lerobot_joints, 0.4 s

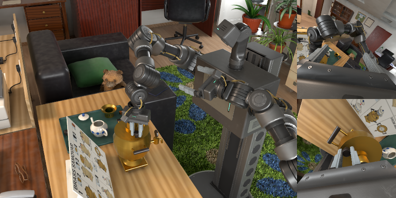R joints 123 2 -115 85 -70 35 -50, 544 -50 230, 0 0 -100, 66 -76 0, 24. L joints 98 51 -45 142 -39 -1 -32, 362 60 503, 25 -97 -7, -93 -26 28, 110. Torso joints 641. Base. Camera 1052 829 1094, -45 -70 -56, -84 54 1
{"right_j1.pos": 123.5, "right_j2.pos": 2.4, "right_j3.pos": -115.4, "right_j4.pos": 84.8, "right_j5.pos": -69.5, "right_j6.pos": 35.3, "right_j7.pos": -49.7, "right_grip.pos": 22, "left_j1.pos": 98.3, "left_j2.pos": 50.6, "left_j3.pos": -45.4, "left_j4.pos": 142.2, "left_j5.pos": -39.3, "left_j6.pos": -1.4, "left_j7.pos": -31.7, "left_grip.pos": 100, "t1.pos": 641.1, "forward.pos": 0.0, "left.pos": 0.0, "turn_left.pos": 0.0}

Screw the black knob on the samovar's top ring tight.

{"right_j1.pos": 123.0, "right_j2.pos": 2.5, "right_j3.pos": -114.7, "right_j4.pos": 84.9, "right_j5.pos": -70.3, "right_j6.pos": 34.8, "right_j7.pos": 1.9, "right_grip.pos": 7, "left_j1.pos": 98.3, "left_j2.pos": 50.5, "left_j3.pos": -45.4, "left_j4.pos": 142.2, "left_j5.pos": -39.3, "left_j6.pos": -1.4, "left_j7.pos": -31.7, "left_grip.pos": 100, "t1.pos": 641.1, "forward.pos": 0.0, "left.pos": 0.0, "turn_left.pos": 0.0}
